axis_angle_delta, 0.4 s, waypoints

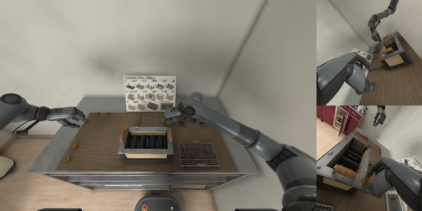R 497 -66 169, 0 0 -100, 22 98 0, 11, tips 17 27 124, 25 64 125, 6 45 63, -14 43 56. L 458 405 232, 13 -28 -95, -39 86 -31, 20, tips 17 -21 123, 26 -71 125, 6 -44 75, -13 -41 67. Base. Head 0 45. Camera 132 0 694, 71 0 -71, 0 -100 0

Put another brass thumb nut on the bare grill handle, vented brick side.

right position: 0.0 0.0 -0.5; rotation: 0.44 0.90 0.00 1.1; gripper: 0.0; thumb: 0.2 1.1 -0.2; index: -0.1 -1.1 -0.3; middle: 0.0 0.0 0.0; ring: 0.0 0.0 0.0
left gripper: 2.0; thumb: 0.0 0.0 0.0; index: 0.0 0.0 0.0; middle: 0.0 0.0 0.0; ring: 0.0 0.0 0.0
base: 0.0 0.0 0.0
head: 0.0 0.1
